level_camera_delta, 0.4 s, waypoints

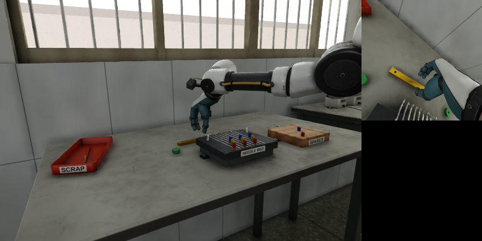R 64 218 781, 0 100 0, -47 0 88, 34, tips 15 22 124, 24 71 126, 6 71 125, -10 40 66, -21 39 60. Base. Camera 267, -1 23 97, 100 4 0

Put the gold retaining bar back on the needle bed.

R500535500501500499498t500501500i500500500m500499500r500500500l501500500 B500500500
